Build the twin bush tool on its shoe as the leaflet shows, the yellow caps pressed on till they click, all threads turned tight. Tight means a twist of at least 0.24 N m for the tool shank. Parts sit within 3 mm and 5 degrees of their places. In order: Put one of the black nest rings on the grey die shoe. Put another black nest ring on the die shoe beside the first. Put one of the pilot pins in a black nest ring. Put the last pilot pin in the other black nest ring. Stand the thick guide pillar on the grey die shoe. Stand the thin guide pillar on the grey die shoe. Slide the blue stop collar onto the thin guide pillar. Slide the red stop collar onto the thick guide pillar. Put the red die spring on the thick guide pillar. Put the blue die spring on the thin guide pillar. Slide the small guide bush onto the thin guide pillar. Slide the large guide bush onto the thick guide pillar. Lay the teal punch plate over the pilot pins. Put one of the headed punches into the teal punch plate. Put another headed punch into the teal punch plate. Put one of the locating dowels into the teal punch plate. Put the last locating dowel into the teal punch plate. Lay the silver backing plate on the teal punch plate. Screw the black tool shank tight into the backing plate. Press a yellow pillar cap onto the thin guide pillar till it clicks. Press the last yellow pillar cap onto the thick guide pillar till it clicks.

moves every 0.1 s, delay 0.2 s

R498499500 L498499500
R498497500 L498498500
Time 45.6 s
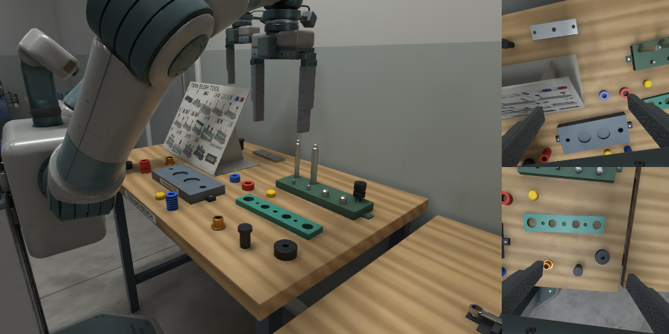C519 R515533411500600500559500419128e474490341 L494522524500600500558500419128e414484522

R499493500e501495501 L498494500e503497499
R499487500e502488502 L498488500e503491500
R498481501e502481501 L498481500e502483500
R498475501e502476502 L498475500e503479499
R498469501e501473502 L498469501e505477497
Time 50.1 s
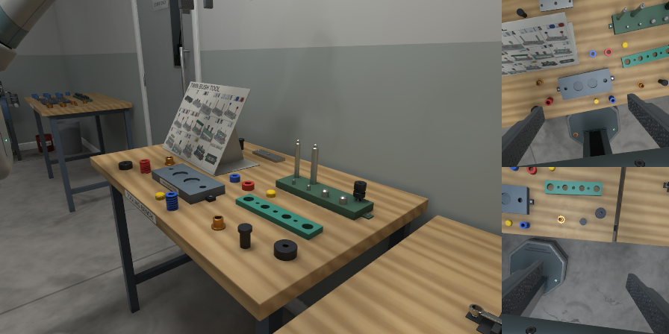C519 R484480386500600500559500419128e444438316 L463469498500600500559500419128e384432497

hold
hold
hold
hold
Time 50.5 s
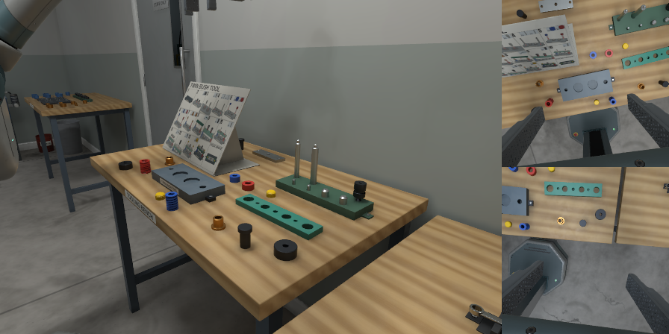C519 R485481387500600500559500419128e445438316 L464469499500600500559500419128e384431497

hold
hold
hold
hold
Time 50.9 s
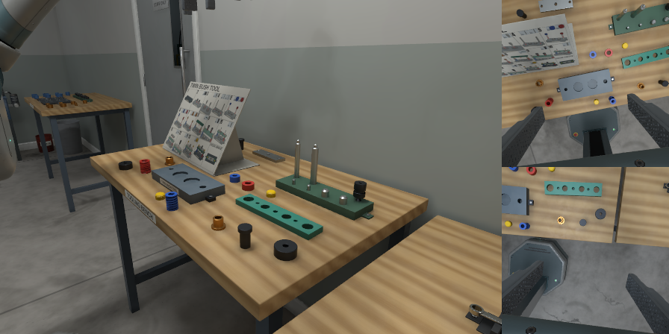C519 R485481386500600500559500419128e444438316 L464470499500600500559500419128e384432497

hold
R499499499 L498500500
R500500498500502500500
R501500494501503500500
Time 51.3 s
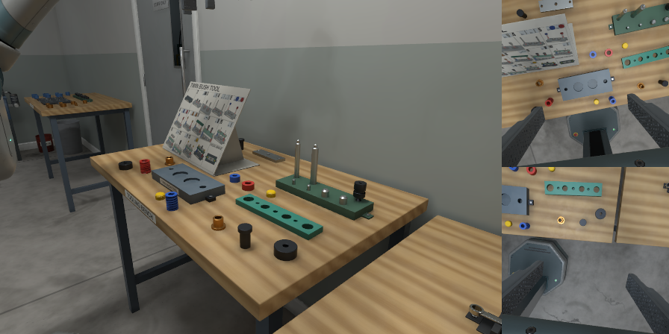C519 R485481386500600500559500419128e444438316 L464469499500600500559500419128e384431497

R502500490501505499500
R503501485501507499500
R505502482502509499500e495506488
R506503479502511500500e494507486
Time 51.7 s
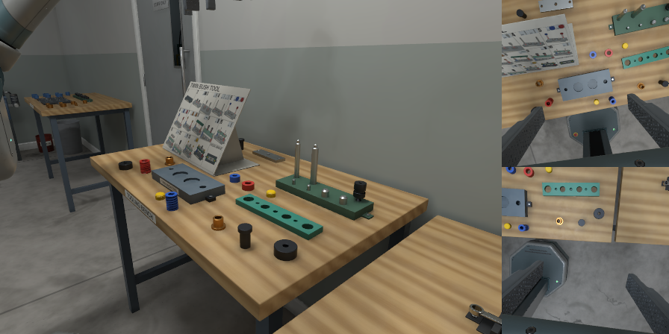C519 R486481384500600501556501417128e444439314 L464470499500600500559500419128e384431497

R507504476503512500500e493509483
R508506472503514500500e494513480
R508508469503515499500e493516478
R509510467503517500500e493518477
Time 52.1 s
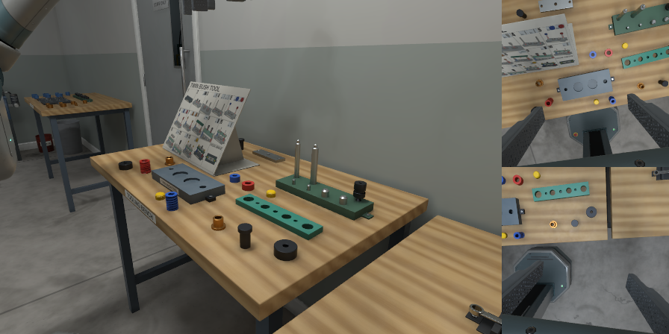C519 R489482377500600504545503411128e442441309 L464469499500600500559500419128e384431497

R509513466503517500500e493521476
R509516465504518501500e494523475
R509520464504519502500e494527474
R509523464505520503500e495529475
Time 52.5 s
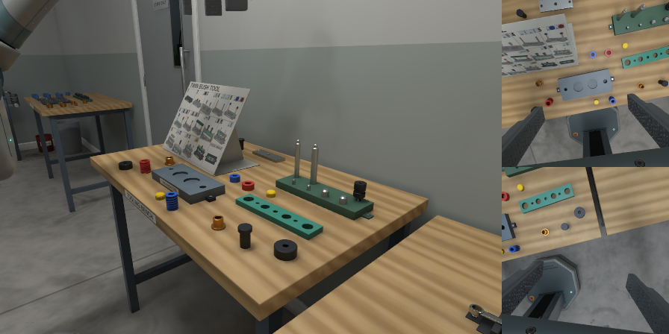C519 R492486366501600508526507404128e439447301 L464469499500600500559500419128e384431497

R509527466505520503500e496532476
R508530468505520504500e498534477
R508533471504520504500
R508536475504520505500
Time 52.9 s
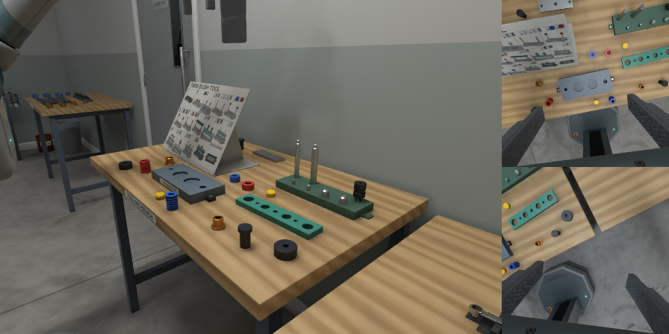C519 R496495353501599514503514401128e437458292 L464470499500600500559500419128e384432497

R508540479504519506500
R508542484504518507500e507542487
R508544489504518507500e510543490
R508545495503517507500e512543493
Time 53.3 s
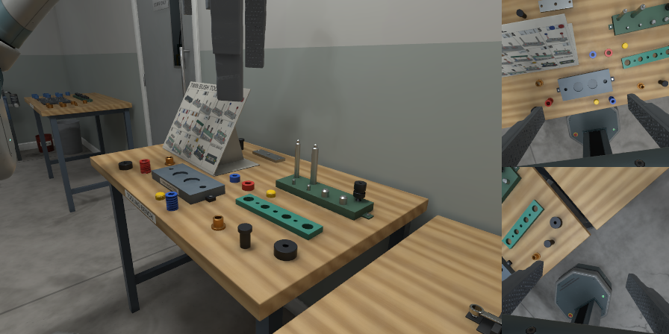C519 R499508345498598520479519404128e437471284 L464469499500600500559500419128e384431497

R508545501503516508500e514543496
R508545507502514508500e519543501
R508544513501513508500e522542505
R509543518500512507500e525541509
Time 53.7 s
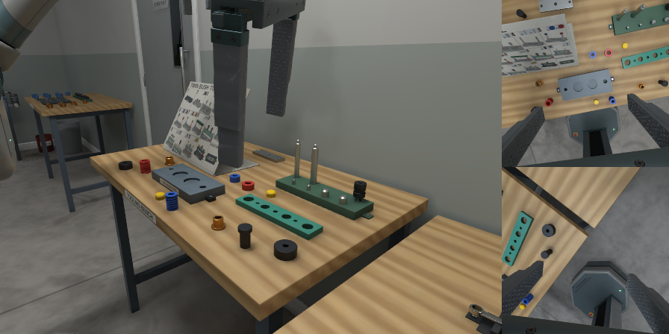C519 R503523343494596526459521411128e440485281 L464470499500600500559500419128e384431497

R508540523499511507500e526537512
R508537527499510506500e527533515
R508533531498509506500
R508530533497508505500
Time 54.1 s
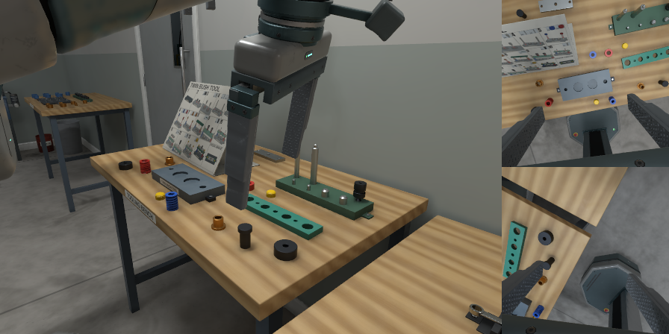C519 R506538349489596527445517418128e447498283 L464470499500600500559500419128e384431497

R508526535496507504500e530522524 Le505503499
R508523536495507503500e530518525
R507518538495506502500e529512526
R507516540494506501500e529509529 Le503501500
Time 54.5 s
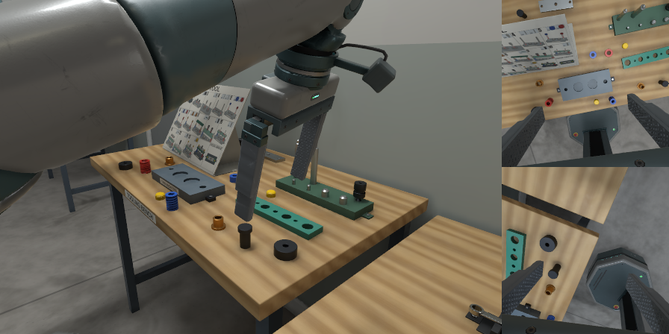C519 R509549360485596525437510423128e456508289 L464470499500600500559500419128e384432497

R507512537494505499500e527505527
R506509534494505498500e525502527
R506505532494504498500e524499527
R506502530493504498500e522495527
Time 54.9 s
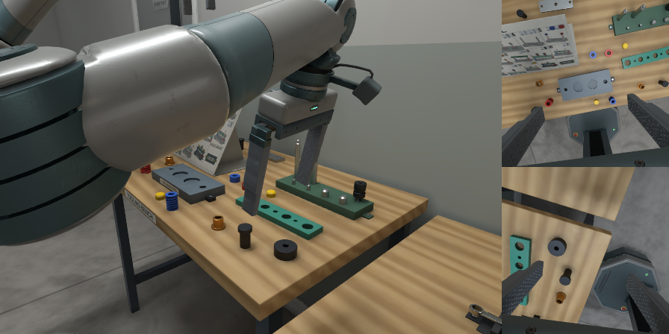C519 R512554373486597519431504427128e465511298 L464470499500600500559500419128e383431498

R506500528493504497500e520492527 Le505503497
R506499526494504496500e517492525
R505498523494504496500e515491523
R505496521495504496500e513489521
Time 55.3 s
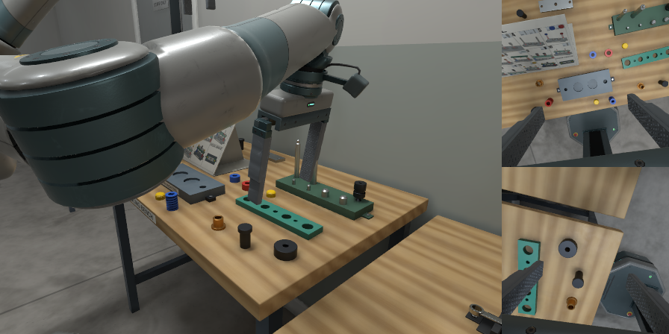C519 R515556383489599512428500431128e472510307 L464469499500600500559500419128e383431498

R505495518495503496500e513489521
R504495516495503495500e511490519
R504494514495502495500e509491516
R503495511496502496500e508491515
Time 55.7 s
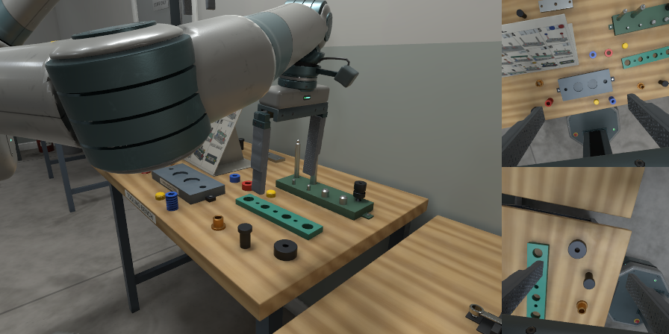C519 R517555390493600506425499434128e477506314 L464470499500600500559500419128e383431497

R502495509497502497500e506490512
R502496507498502497500
R501495505498502497500
R500496504
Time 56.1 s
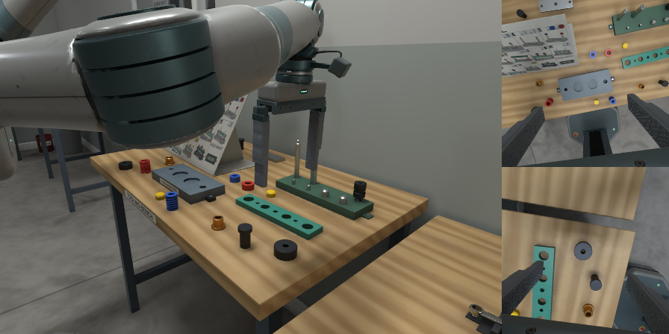C519 R518554394498600501423499436128e480503319 L464470499500600500559500419128e383431497

hold
hold
hold
hold
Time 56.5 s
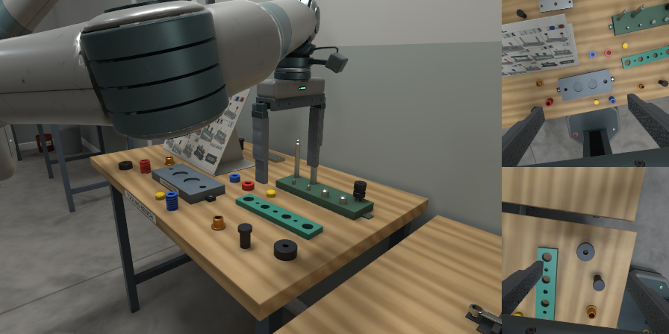C519 R519553395500600500422500437128e481501320 L464469499500600500559500419128e383431497

hold
R498498500
R497498500
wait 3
R498509501 L492507503500503500500
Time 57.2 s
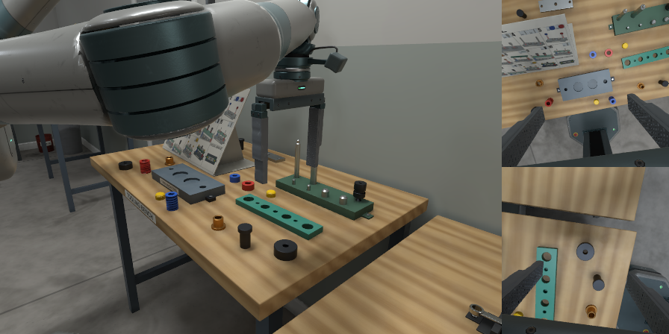C519 R519553395500600500422500437128e480501320 L464469499500600500559500419128e383431497

R498522501500500500460 L485517506500506500460e484497527
R498541500500500500460 L475532511500512500460e472499548
R498554501500500500460 L467542514500516499460e465502558
R499564501500500500476 L463550516500519499471e462505557
R499566500 L461552516500520499500e464506551
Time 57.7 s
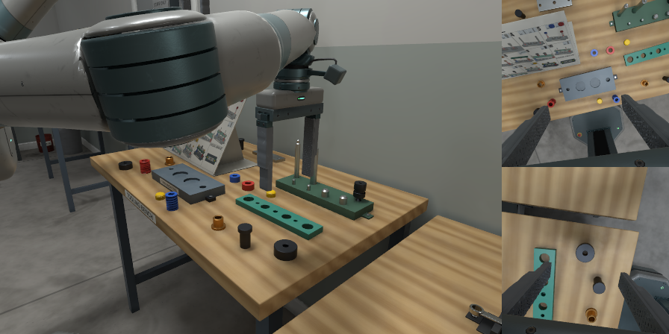C519 R519559395500600500422500437090e480503320 L461474500499600500554501416095e378430504

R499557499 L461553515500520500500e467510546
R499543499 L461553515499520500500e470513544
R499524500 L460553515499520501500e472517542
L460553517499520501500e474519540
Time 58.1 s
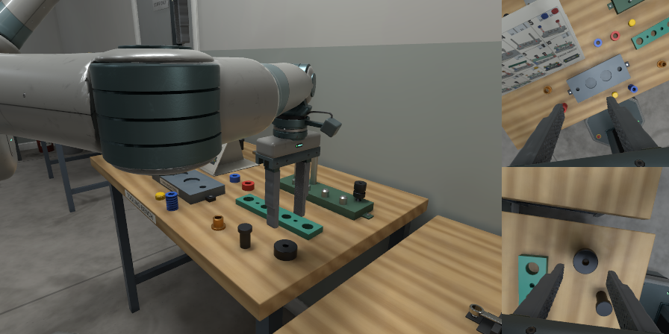C519 R519581395499600500422499437066e480510319 L449492506501600501533501406066e364431523

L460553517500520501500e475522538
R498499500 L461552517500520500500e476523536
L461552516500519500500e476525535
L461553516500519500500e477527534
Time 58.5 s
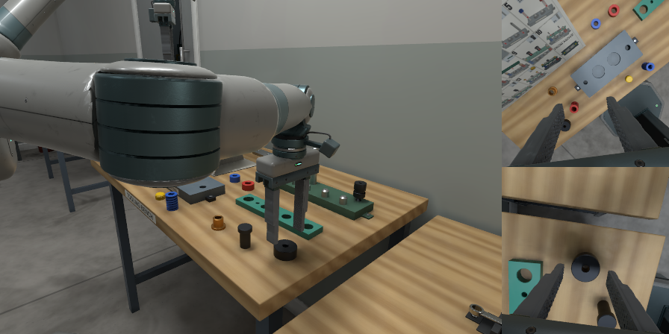C519 R519587395500600500422500437066e480512319 L436510511500600500510500401066e354437537

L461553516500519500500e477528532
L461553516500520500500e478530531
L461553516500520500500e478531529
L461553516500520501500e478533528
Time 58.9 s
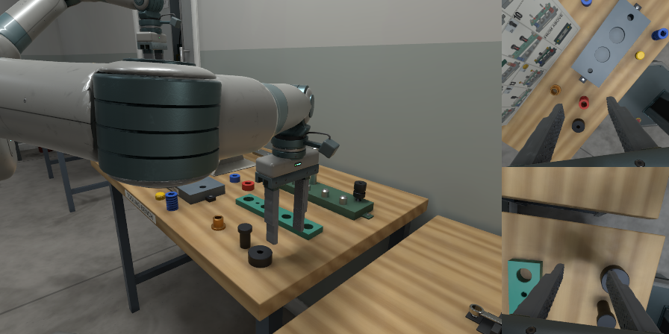C519 R518587395500600500422500437066e480512319 L423529517501600501487501401066e345445548

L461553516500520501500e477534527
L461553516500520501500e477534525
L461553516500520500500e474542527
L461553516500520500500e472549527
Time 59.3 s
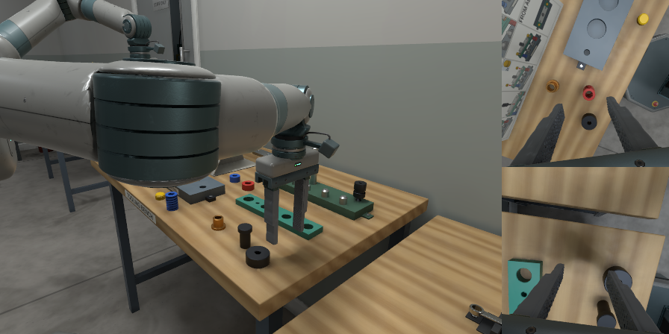C519 R518588395500600500422500437066e480512319 L410547522500600500464501407066e337456558

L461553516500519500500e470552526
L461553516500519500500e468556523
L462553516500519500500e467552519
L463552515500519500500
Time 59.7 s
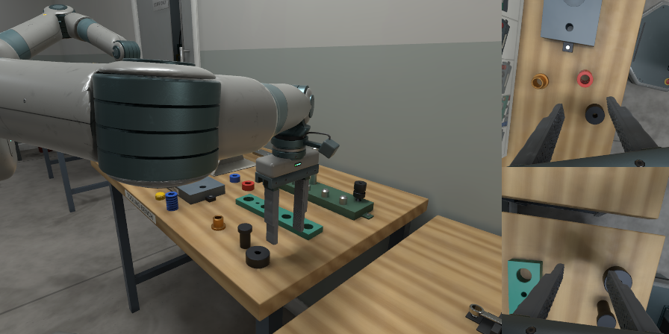C519 R518588395500600500422500437066e480512319 L398565528500600500443500418066e327471567

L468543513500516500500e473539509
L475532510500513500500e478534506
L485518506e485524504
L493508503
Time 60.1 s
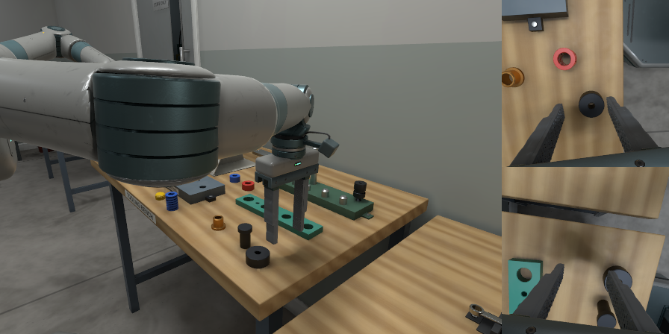C519 R518587395500600500422500437066e480512319 L386583533500600500427500432066e316487573

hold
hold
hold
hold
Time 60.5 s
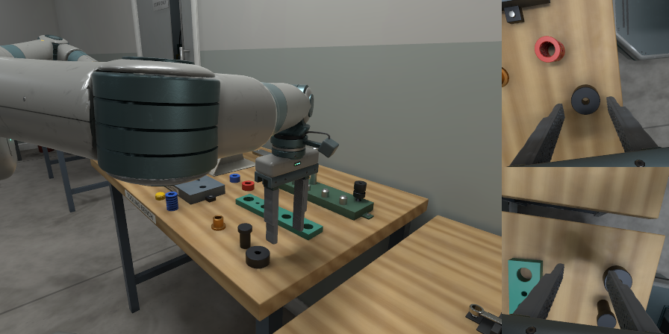C519 R518587395500600500422500437066e480512319 L382588535500600500423500437066e311493574

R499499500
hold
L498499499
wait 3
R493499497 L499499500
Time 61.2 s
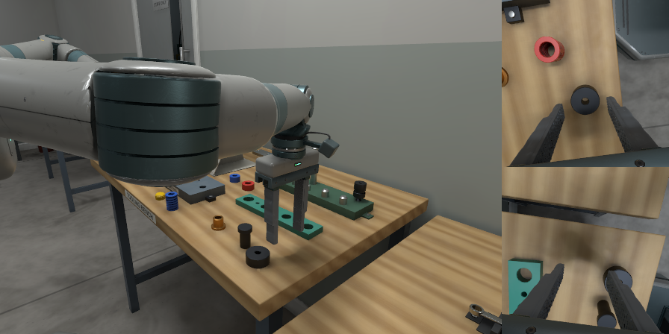C519 R518587395500600500422500437066e480512319 L382588534500600500423500437066e311493574

R485500494
R471501487
R461503483
R463510484
R472517488
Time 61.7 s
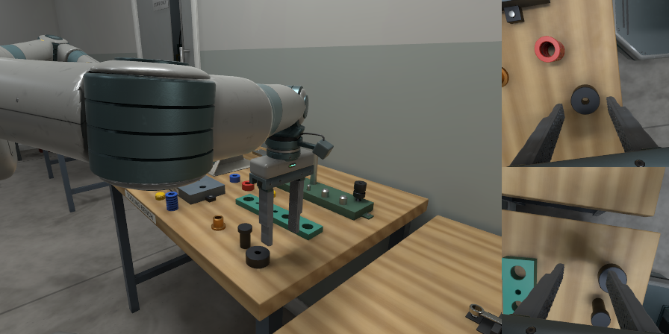C519 R515588393500600500422500437066e478512316 L382588534500600500423500437066e311493574

R484521494
R493519497
R498511499
hold
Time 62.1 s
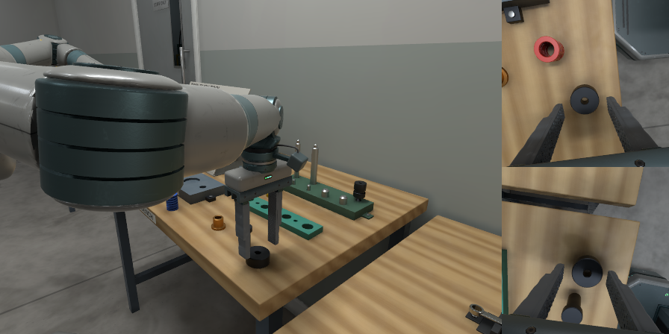C519 R504593389500600500422500437066e474514310 L382587534500600500423500437066e311493574

R499500500
R499499500500500499460
R499499500500500500460
R499499500500500500460
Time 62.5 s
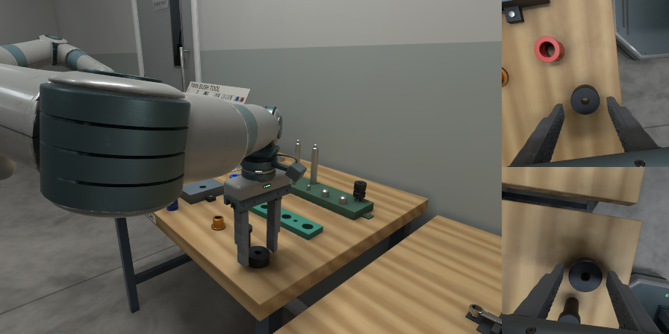C519 R504596389500600500422500437066e474514310 L382587534500600500423500437066e311493574

R499499500500500500490
R499499500500500499490
R499499500500500500490
hold
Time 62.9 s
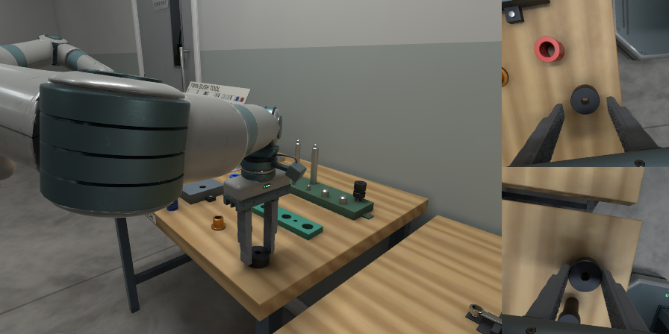C519 R504596389500600500422500437050e474514310 L382587534500600500423500437066e311493574

hold
hold
hold
hold
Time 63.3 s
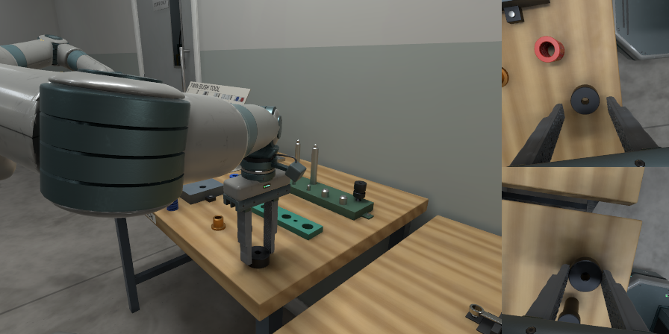C519 R504596389500600500422500437050e474514310 L382587534500600500423500437066e311493574

R499488500
R498475502
R495456509
R489446517e508484510
R481454533e516486524
R473472548e523490537
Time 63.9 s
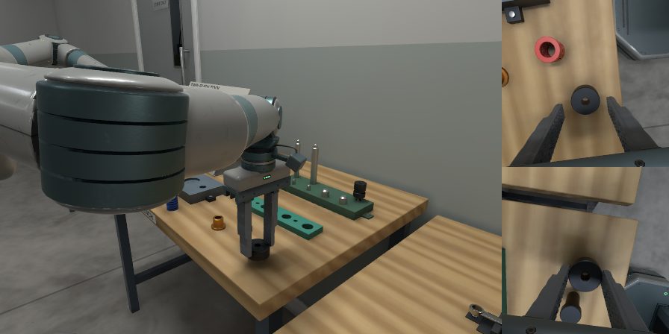C519 R504590389500600500422500437050e474513310 L382587534500600500423500437066e311493574

R468490559e528497549
R466497563e528499556
R465500563
R465501563
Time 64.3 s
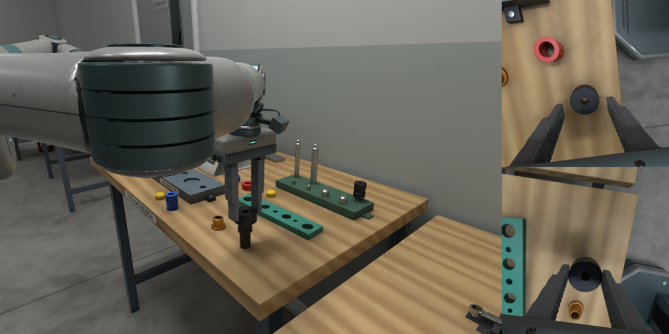C519 R496578403500600500422500437050e481509320 L382587534500600500423500437066e311493574

R465503563
R465503563
R466503563e515501570
R466503562
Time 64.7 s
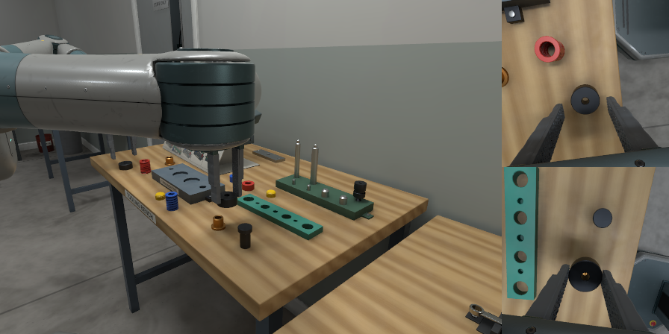C519 R485579425500600500422500437050e489510340 L382587534500600500423500437066e311493574

R466503562
R465503563
R465504563
R466504563
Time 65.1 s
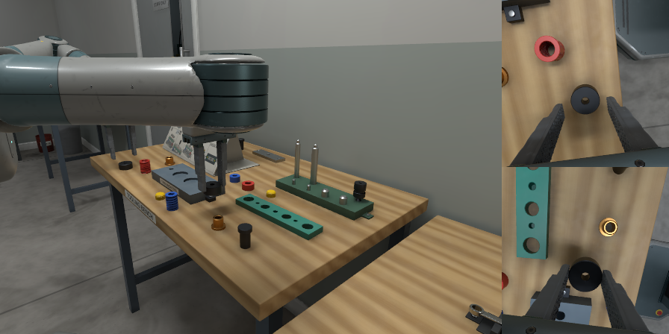C519 R474581446500600499422499437050e493511364 L382588535500600500423500437066e311493573

R466504562
R467505560
R471507550
R478507538e487505544
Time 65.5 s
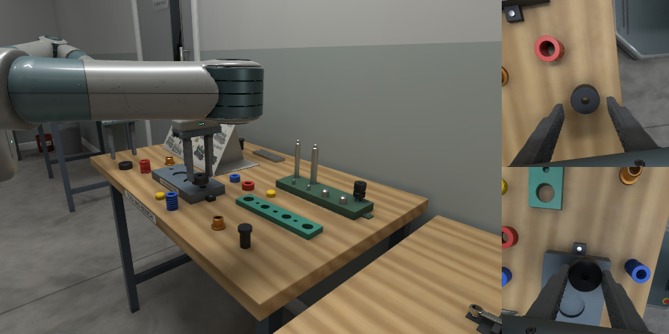C519 R462583468500600499422499437050e492513388 L382588535500600500423500437066e311493573

R487505521e492501525
R494501509e496501511
Re499499503
hold
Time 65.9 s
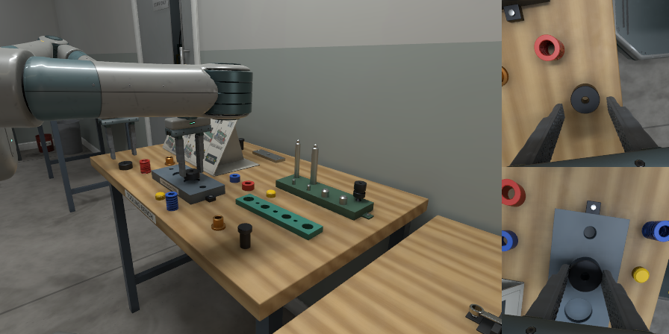C519 R454586483500600499422499437050e488514405 L382588535500600500423500437066e311493574

hold
hold
hold
hold
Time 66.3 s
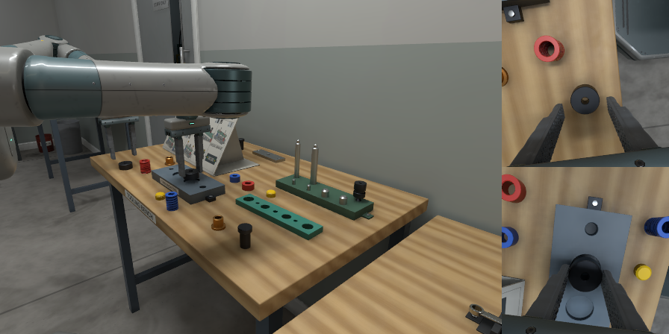C519 R454586483500600500422500437050e487514405 L382588535500600500423500437066e311493574

R502498497
hold
hold
hold
hold
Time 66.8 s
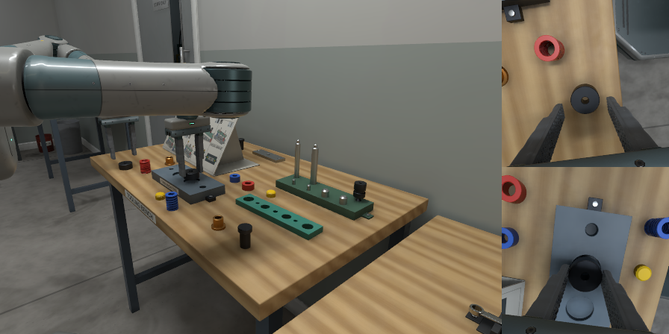C519 R454586483500600500422500437050e488514405 L382588535500600500423500437066e311493574

R499501499 L500503498
R498504499 L501508497
R498507499 L501515497
R499508498 L501518497
R499508498 L500518498
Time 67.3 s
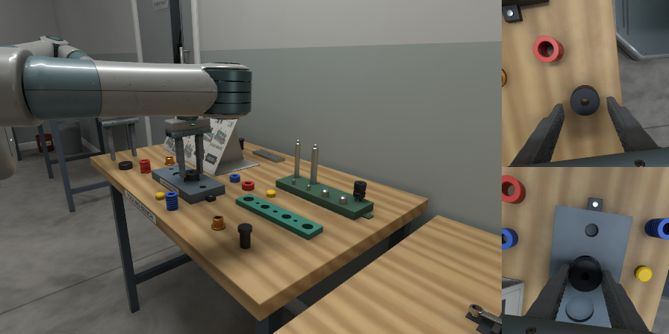C519 R454587483500600500422500437050e488514405 L382589534500600500423500437066e312493574

R499508498 L500514498
R499505498500500499500 L500508498
hold
hold
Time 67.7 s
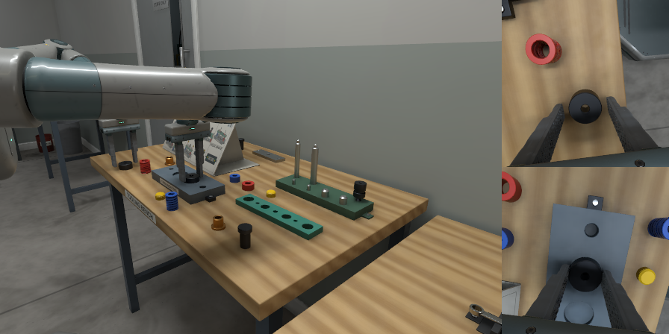C519 R454590483500600500422500437050e487516405 L382595534500600500423500437066e314497574

L499499499501500500460
L499499499501500500460
L499499499500500500460
L499499499500500500490
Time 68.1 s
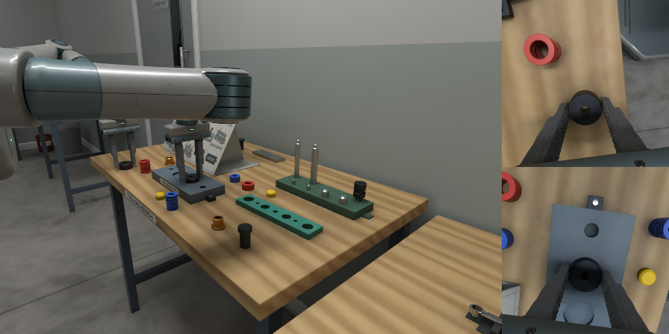C519 R454590483500600500422500437050e487517405 L382596534500600500423500437049e314497574

L500499499500500500490
L500499499500500500490
hold
hold
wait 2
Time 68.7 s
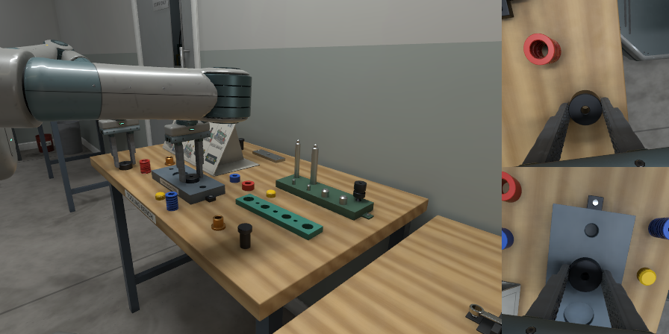C519 R454590483500600500422500437050e487517405 L382596534500600500423500437049e314497574

hold
hold
L501499498
hold
hold
L500499498
hold
hold
R500498499
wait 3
R500499499500500500513 L501489497
L505478495
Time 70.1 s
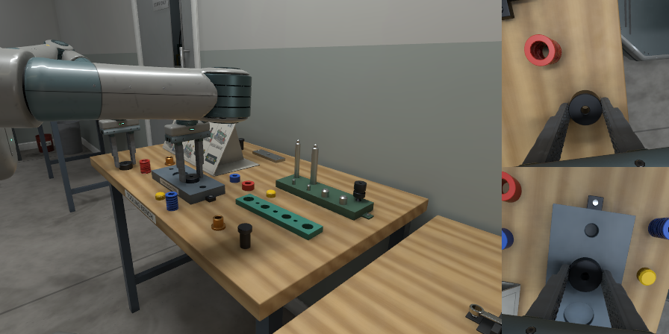C519 R454590483500600500422500437050e487517405 L382596534500600500423500437049e314497574

L516463489
R500498498 L527455482
R500490497 L540460475e550472492
R504480496 L548471469e564476488
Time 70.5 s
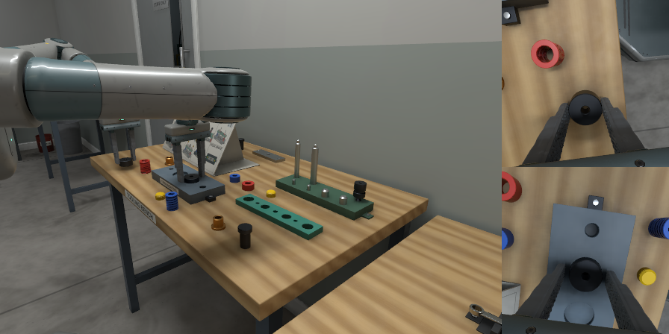C519 R454590483500600500422500437063e487516405 L384591533500600500423500437049e315495574

R518472488 L554484466e570482486
R535471479500499500475 L556493464
R550474470 L557498464
R556479467 L557501463
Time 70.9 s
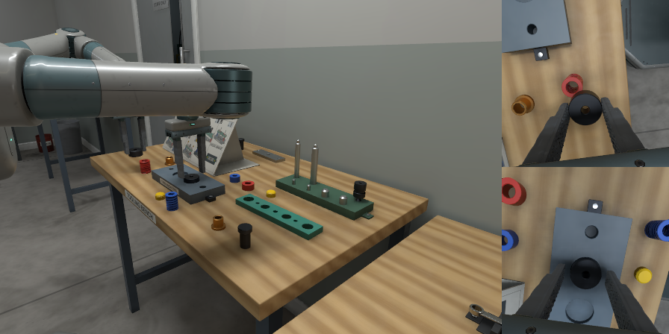C519 R455585482500600500422500437063e488513404 L399580524500600500423500437049e334486571

R558482466 L557504463e567503474
R559484466 L557507464e565505471
R559484465 L557509465e563508468
R558484465 L554510466e557510468
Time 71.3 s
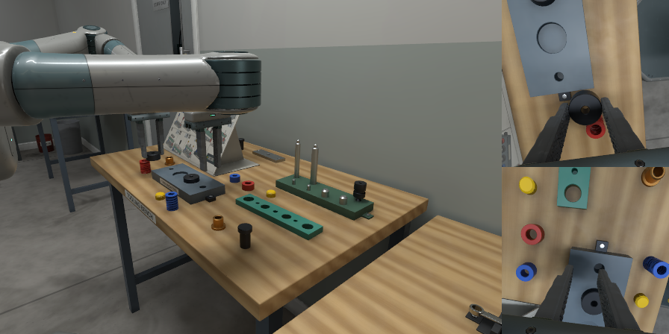C519 R473578472500600500423500436038e492509389 L418580512500600500423500437049e357485564

R558483466 L545510471
R556483467 L534508478
R548485472 L519504488
R536489479
